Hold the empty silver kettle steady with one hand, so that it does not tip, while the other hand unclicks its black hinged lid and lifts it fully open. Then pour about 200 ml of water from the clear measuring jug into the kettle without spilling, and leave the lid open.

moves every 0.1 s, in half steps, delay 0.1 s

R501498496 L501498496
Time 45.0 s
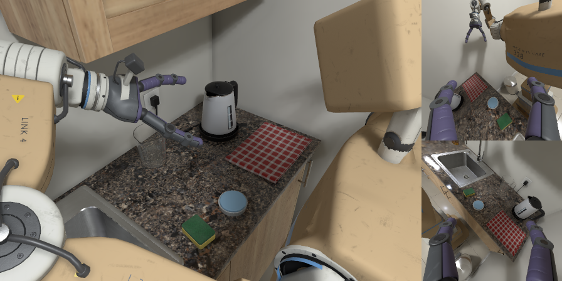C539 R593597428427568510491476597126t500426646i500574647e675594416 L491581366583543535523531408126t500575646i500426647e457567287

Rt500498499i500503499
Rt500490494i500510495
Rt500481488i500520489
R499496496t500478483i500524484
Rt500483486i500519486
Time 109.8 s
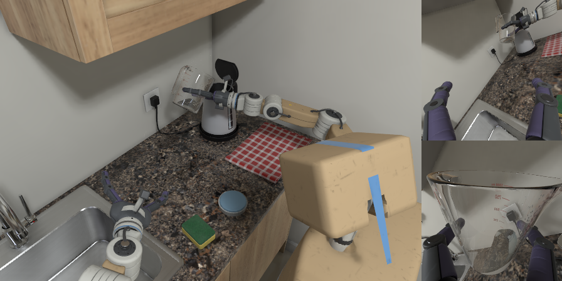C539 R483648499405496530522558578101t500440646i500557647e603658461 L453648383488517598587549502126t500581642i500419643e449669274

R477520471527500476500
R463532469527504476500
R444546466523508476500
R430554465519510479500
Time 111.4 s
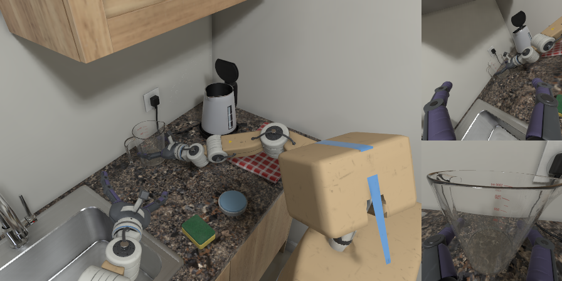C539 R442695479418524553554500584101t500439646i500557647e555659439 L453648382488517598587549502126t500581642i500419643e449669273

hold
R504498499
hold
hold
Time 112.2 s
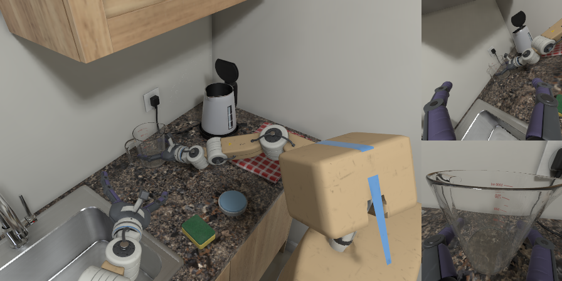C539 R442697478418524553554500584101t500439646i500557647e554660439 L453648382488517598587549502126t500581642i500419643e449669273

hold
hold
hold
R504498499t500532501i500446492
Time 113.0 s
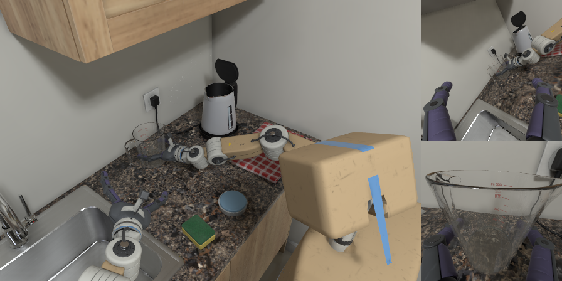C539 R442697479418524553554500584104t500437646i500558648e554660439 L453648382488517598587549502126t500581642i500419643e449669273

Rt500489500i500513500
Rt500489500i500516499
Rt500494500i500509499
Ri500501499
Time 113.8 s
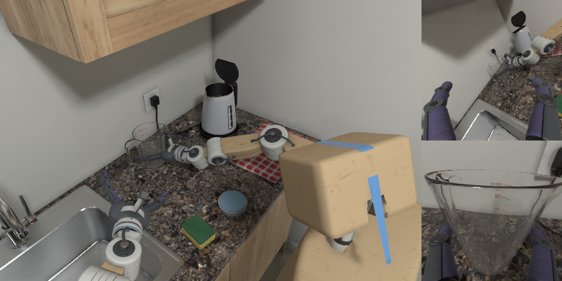C539 R442697479418524552554500584126t500426646i500573647e554660439 L453648382488517598587549502126t500581642i500419643e449669273

R554482469
R565476461500500498500
R570464457495500493500
R572448454492500485500
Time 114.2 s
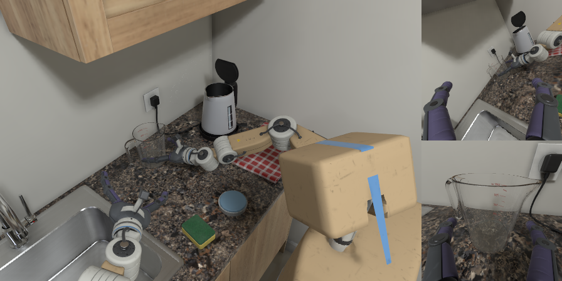C539 R452694473418524553554500584126t500426646i500573646e563655447 L453648382488517598587549502126t500581642i500419643e449669273

R562434460486500478500
R551428466483500472500
R544428473481500471500
R542426473481502469500
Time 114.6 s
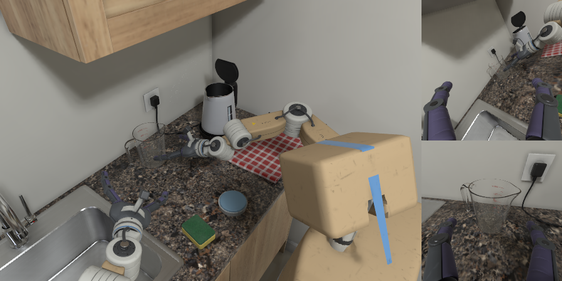C539 R466681463423542548553500585126t500426646i500573646e571641450 L453648382488517598587549502126t500581642i500419643e449669273

R541432475481502469500
R541434475481502471500
R535444478484502474500e488432461
R529452481486502478500e494434460
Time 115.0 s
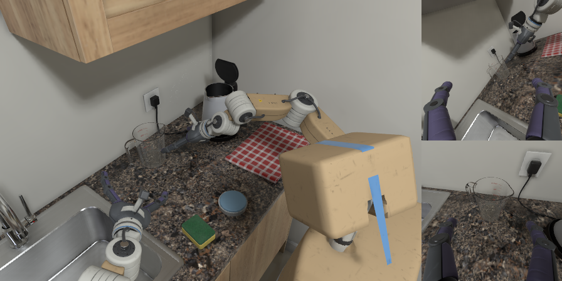C539 R474668458434562542554500584126t500426646i500573646e570628444 L453648382488517598587549502126t500581642i500419643e449669273

R520468487492502487500e493458471
hold
hold
hold
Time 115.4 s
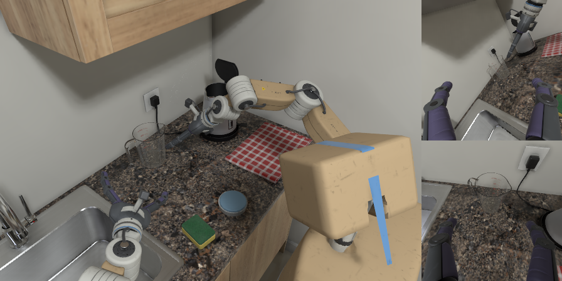C539 R477663456439569539554500584126t500426646i500573646e570622441 L453648382488517598587549502126t500581642i500419643e449669273

hold
hold
R504496499
R506498501
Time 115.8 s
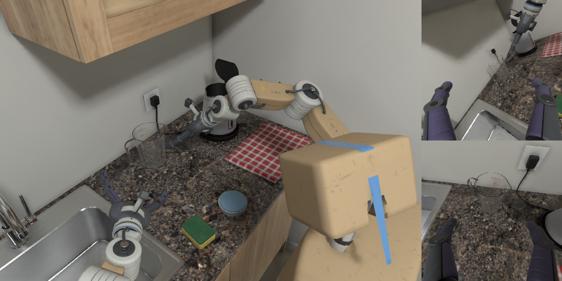C539 R477664456440569539554500584126t500426646i500573646e570622441 L453648382488517598587549502126t500581642i500419643e449669273

hold
hold
hold
hold
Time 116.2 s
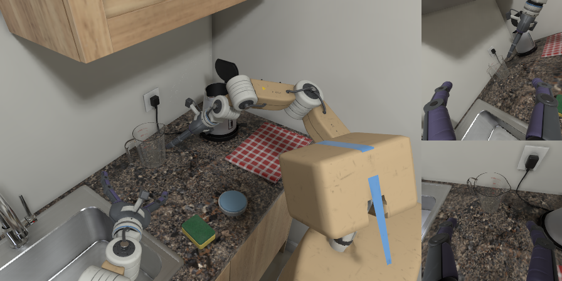C539 R477664456439569539554500584126t500426646i500573646e570622441 L453648382488517598587549502126t500581642i500419643e449669273

hold
hold
hold
hold
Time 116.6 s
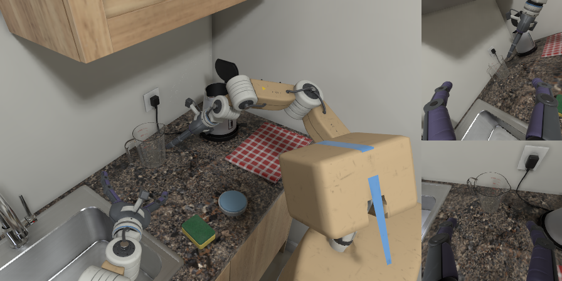C539 R477664456440569539555500584126t500426646i500573646e570622441 L453648382488517598587549502126t500581642i500419643e449669273

hold
hold
hold
hold
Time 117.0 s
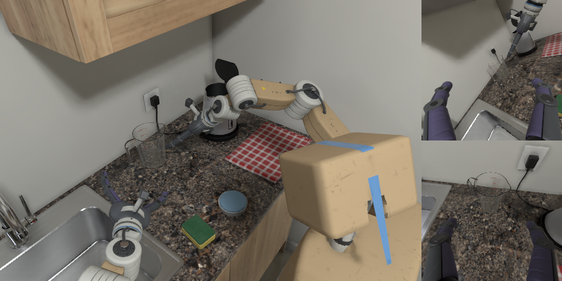C539 R477664456440569539554500584126t500426646i500573646e570622441 L453648382488517598587549502126t500581642i500419643e449669273

hold
hold
hold
hold
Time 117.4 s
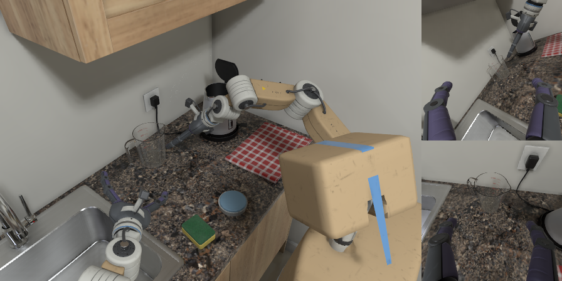C539 R477664456440569539554500584126t500426646i500573646e570622441 L453648382488517598587549502126t500581642i500419643e449669273

done
